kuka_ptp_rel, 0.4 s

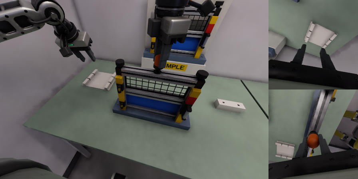R joints 117 9 -95 80 -63 94 131, 424 19 314, -1 1 -100, -87 -49 0, 30. L joints 105 70 -93 107 -96 80 -132, 487 340 246, 41 0 -91, -17 98 -7, 42. Torso joints 405. Base. Head 15 45. Camera 119 21 481, 68 18 -71, 26 -97 0

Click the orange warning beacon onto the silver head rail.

R: PTP_REL {A1 -1.02, A2 0.31, A3 -0.70, A4 1.28, A5 -0.84, A6 -1.38, A7 0.50}
R: GRIP(0.5)
